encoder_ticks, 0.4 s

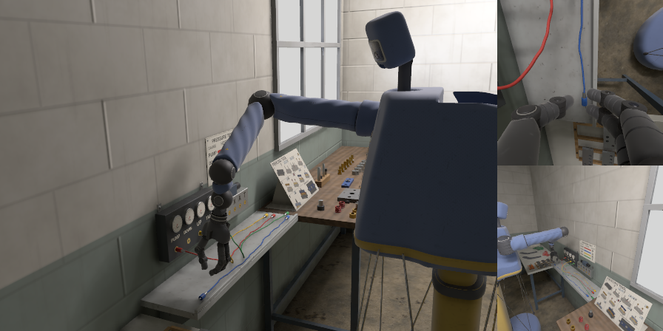R joints 99 5 -116 104 -59 -10 14, 681 165 103, 19 10 -98, -98 12 -18, 21, tips 0 -22 177, 15 21 178, -15 21 178. Torso joints 824. Base. Camera -98 1441 841, 42 -88 -24, -91 -42 -4
3169,2103,725,3232,1374,1938,2203,21,0,-22,177,15,21,178,-15,21,178,824,0,0,2048

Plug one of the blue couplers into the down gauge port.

3138,2024,702,3079,1354,2098,2046,21,0,-22,177,15,22,178,-15,22,178,824,0,0,2048
